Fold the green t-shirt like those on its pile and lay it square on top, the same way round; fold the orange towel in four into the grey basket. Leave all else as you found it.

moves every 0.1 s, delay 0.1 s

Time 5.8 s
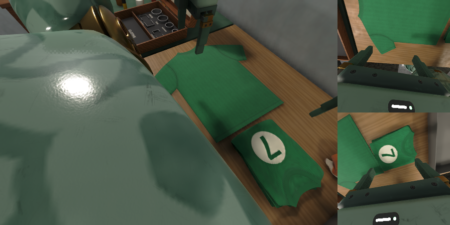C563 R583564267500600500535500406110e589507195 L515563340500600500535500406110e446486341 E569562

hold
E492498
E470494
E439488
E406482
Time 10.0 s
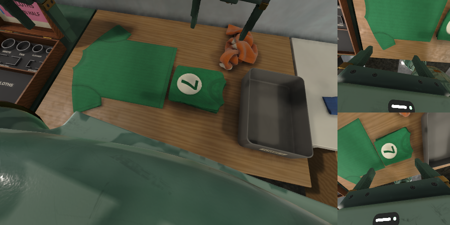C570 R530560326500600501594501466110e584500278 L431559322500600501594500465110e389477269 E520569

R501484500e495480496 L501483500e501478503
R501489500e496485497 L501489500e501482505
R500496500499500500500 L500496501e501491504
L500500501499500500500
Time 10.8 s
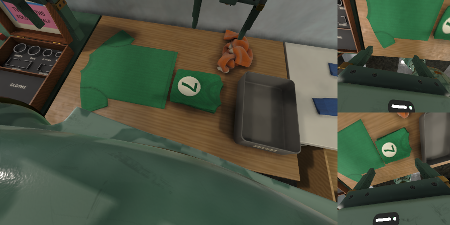C570 R532563330500600499594500466110e583502280 L432562326500600500594500465110e391478274 E520569

B504507506
B509517515
B514527524
B518534530
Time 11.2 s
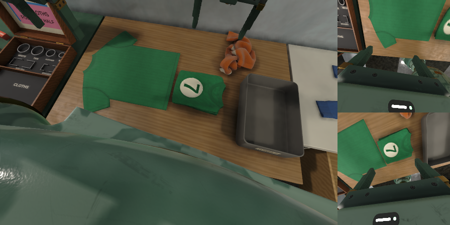C570 R531563330499600500594501466110e581502283 L432561326500600500594500465110e388478275 E520569

B521539534
B522542537
B522541536
B520537533
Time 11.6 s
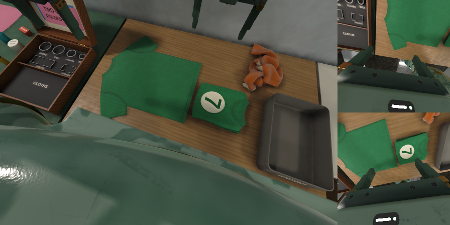C570 R532563330500600500594500466110e581502283 L432562326500600500594500465110e389478274 E520569

B516531528
B512523520
B507512510
hold
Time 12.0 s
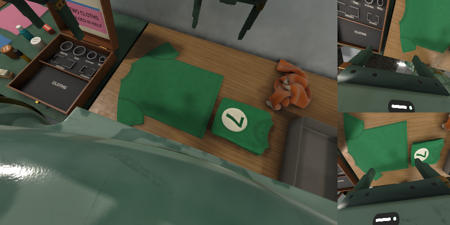C570 R532563330500600499594500466110e584502280 L432562326500600500594500465110e392478274 E520569

hold
hold
hold
hold
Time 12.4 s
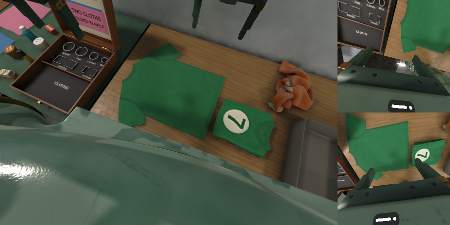C570 R532563330500600500594500466110e583502280 L432562326500600500594500465110e391478274 E520569

hold
hold
hold
hold
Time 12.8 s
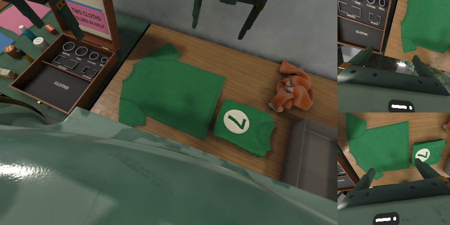C570 R532563330500600500594500466110e583502280 L432562326500600500594500465110e391478274 E520569

hold
L498501499500499500500
L494505497499497500500e492507499
L488511494498495499500e484515498
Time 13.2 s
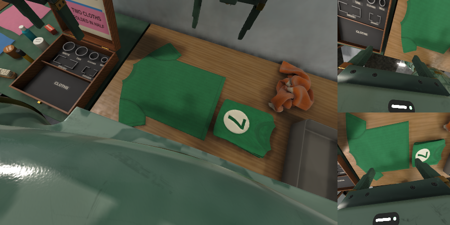C570 R532563330500600500594500466110e583502280 L431562326500600499594500466110e390479274 E520569

L483519492497493498500e478523497
L483526488496491498500e474531498
L485534485494491498500e472540500
L490541483493492499500e473548504
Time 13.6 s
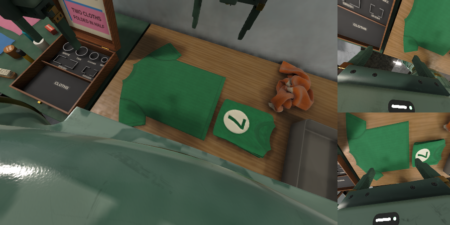C570 R532563330500600500594500466110e583502280 L425572322503600494597495477110e379493273 E520569

L498546481493494499500e476555508
L508549480493496499500e481561513
L518549479494499500500e489563518
L528547480495502501500e497563524
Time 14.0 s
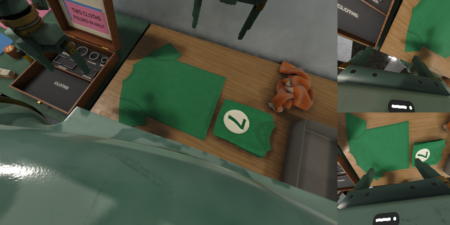C570 R532563330500600500594500466110e584502280 L426592314507599484599491486110e371518278 E520569

L535541483497505501500e507558529
L539535486500508502500e514555532
L540529488502509502500e521548533
L539521492505509502500e524537532
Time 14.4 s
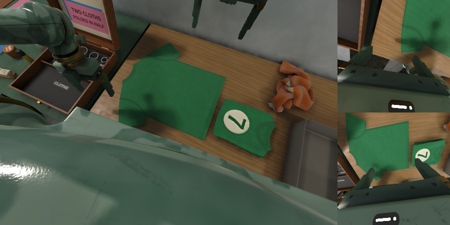C570 R532563330500600500594500466110e583502280 L441610307503598481597493477110e376542292 E520569

L535516492506510502500e525529529
L530511494506509501500e524521525
L524507496506507501500e521514521
L517504497505505501500e516510515
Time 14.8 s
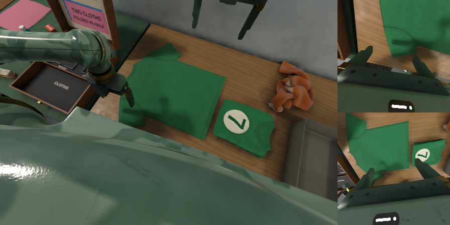C570 R532563330500600500594500466110e583502280 L456616305498599489593498464110e387552303 E520569

L511501499503503500500e510505509
hold
L501500499
hold
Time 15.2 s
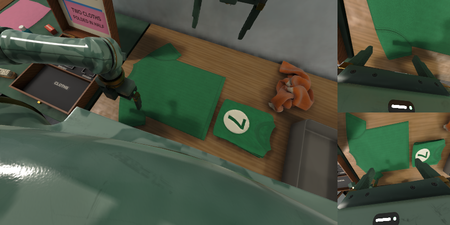C570 R532563330500600500594500466110e583502280 L460617304497600493592500460110e389554306 E520569

hold
R500506494500500500496 L499501499500500500496
R501514487500501500489 L499502498500500500489
R501522480 L499503496
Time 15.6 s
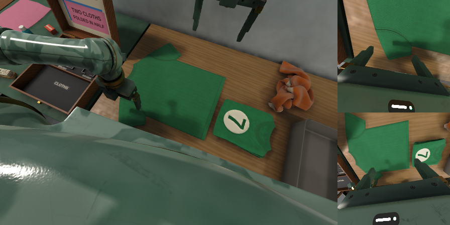C570 R532566327500600500594500465099e585503279 L459618304497600493592500460099e389554305 E520569

R501528475500501500491 L498505494500501500491
R501534471500502500500 L497506493
R501537468500502500491 L497506493500500500492
R500538467 L498507493
